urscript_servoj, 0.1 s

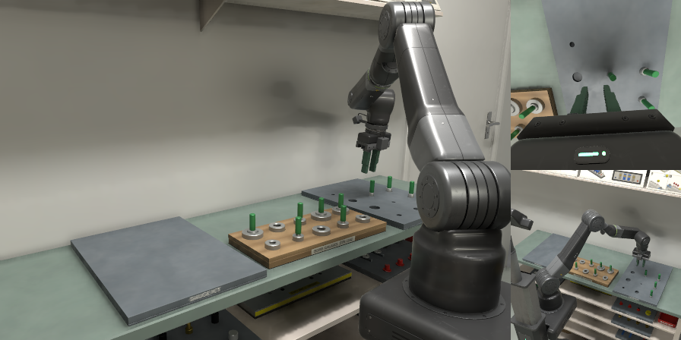R joints 38 51 60 5 62 -35, 536 -439 121, 13 -1 -99, -9 -100 0, 29. Torso joints 501. Base. Camera -213 694 420, 74 -64 -23, -65 -76 0
servoj([0.6702, 0.8974, 1.0524, 0.0860, 1.0814, -0.6128])
rq_move(189)
set_torso([0.501])
set_base([0.000, 0.000, 0.0000])

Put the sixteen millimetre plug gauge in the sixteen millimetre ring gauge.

servoj([0.6999, 0.9627, 0.9487, 0.0857, 1.1166, -0.6387])
set_base([0.000, 0.000, -0.0003])
